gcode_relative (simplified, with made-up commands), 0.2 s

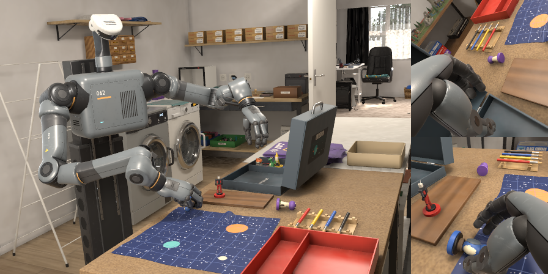R 559 -23 38, -33 54 -77, 86 51 -1, 46, tips 16 15 124, 26 78 125, 6 78 125, -13 40 67. L 562 290 184, 1 1 -100, -99 17 0, 44, tips 16 -16 124, 26 -77 125, 6 -77 124, -13 -40 67. Base. Camera 1761 -885 546, -77 61 -19, 63 78 -5

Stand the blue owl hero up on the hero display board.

T1 G91 G1 X-4.6 Y9.1 Z-13.7 A0.0 B0.0 C0.0 S46.6
